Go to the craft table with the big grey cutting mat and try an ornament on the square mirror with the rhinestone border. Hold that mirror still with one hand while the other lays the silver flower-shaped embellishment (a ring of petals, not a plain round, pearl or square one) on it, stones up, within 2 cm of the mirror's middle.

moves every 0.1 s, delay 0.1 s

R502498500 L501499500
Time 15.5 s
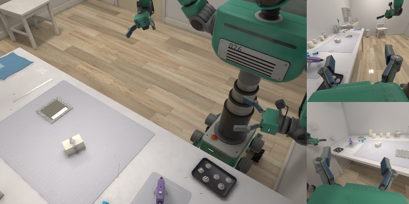C546 R488646507491507401408538511116e505563531 L579661394411507545544487589116e625573381

B500498500
B501492500
B502483500
B503474501
B503466501
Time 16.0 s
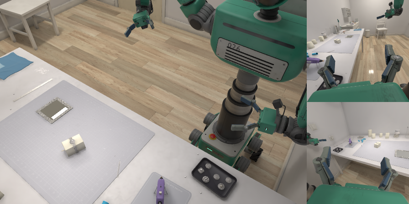C546 R482645511491507401408538511116e500563534 L573661397411507545544486589116e620573385

L497498504 B504458501
B505451500
B505445501
B506441501
B507436501
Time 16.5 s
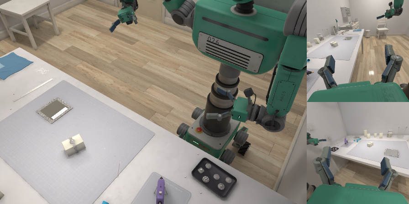C546 R458645527491507401408538511116e477564549 L550661413411507545543486589116e598573400

R500499501 B507433501
B507430501
B507428501
B507427501
B507427501
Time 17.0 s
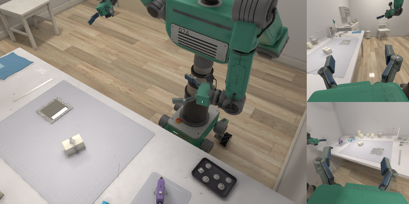C546 R426646547491507401408538511116e446563568 L518661434411507544543486589116e568573420

B507429501
B507432501
B506436501
B506440501
B506446501
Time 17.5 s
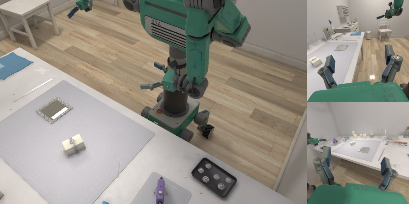C546 R397646565492507401408539510116e417563587 L490661453410508544543487589116e539573439

B505452501
B504459500
B503466500
B502475500
B502483501
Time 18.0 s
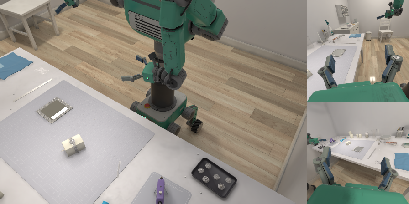C546 R381646575492507401408539510116e400563598 L474661463410508544542486590116e522573449

B501492500
hold
hold
hold
hold
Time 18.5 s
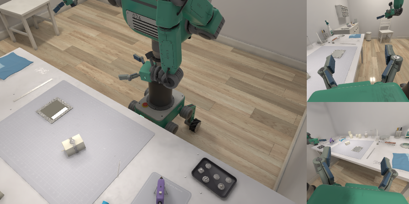C546 R382645575492507401408538510116e398563599 L474661463410507544542486589116e521573450

hold
hold
hold
hold
hold
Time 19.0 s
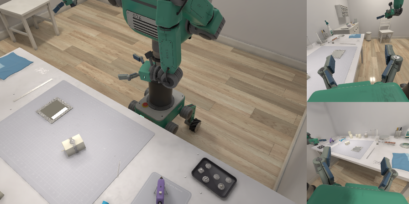C546 R381646576492507401408538510116e398563599 L473661463410508544542486589116e520573451

L507499486500496498500
L514500471500491496494
L523502459500486495500
L529504453501483494483
L533505452501483493500
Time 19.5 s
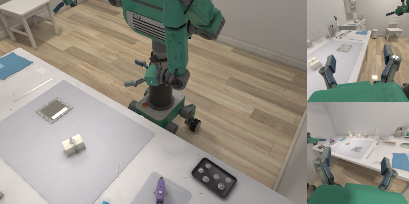C546 R381646575492507401408538510116e398563599 L483662445404515524522483596099e527571447

L535507453501483492489
L537508454500482492500
L538508455500482492489
L538509456500482492500
L539510456500482493489
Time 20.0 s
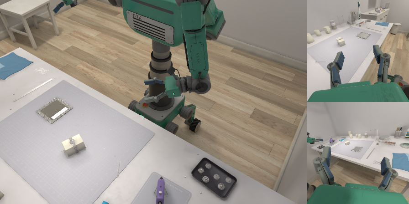C546 R381646576492507401408538510116e398563599 L502667421404529494488482598073e536571442

L540512457500482493500
L541512458501482492489
L541512458501482492500
L541513459500482492489
L542515459500482492500
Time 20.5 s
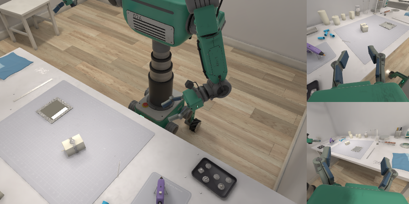C546 R381646576492507401408538510116e397563599 L521674401414540468459484590043e542573436

L542515460500481492500
L542516461500481492500e506510489
L542517462500482492500e506512488
L542519462500482492500e504515487
L542521463501482492500e502517486
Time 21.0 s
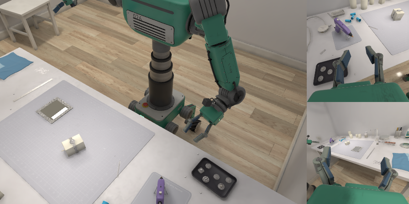C546 R381646576492507401408538510116e397564599 L542683380435551444431491572043e546579430

L540523466501482492500e501520486
L537525471500483493500
L527525480500486494500
L517522489500490496500
L508513496
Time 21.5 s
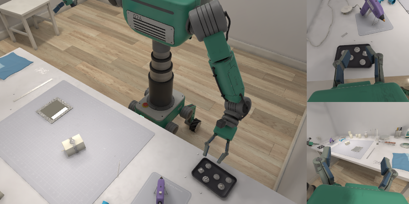C546 R381646575492507401408538510116e397564599 L558696367458558430414499551043e546590423

L503504500500498499500
hold
hold
hold
hold
hold
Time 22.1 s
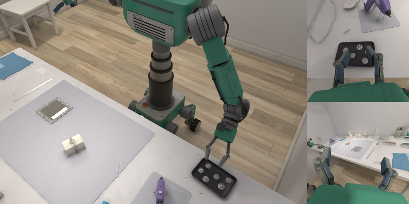C546 R381646575492507401408538510116e397564599 L559696367459558430414500550043e545591422

L501498501
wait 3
L495502492499500500490
L490506483
L486512477e495513495
L486516477e496516493
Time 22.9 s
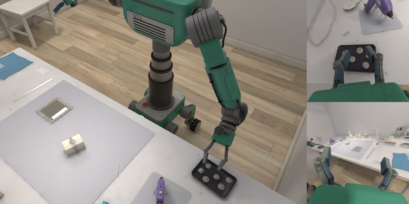C546 R381646575492507401408538510116e398564599 L555699361459557429414500551033e543594421

L491517483
L496517491
L499514498
L500510500
L501508500
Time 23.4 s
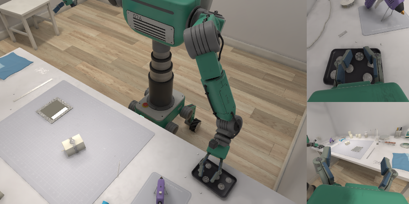C546 R381646575492507401408538510116e397563599 L552708356459557429414500550033e542602418

L501507500
hold
hold
L500502501501500500490
hold
hold
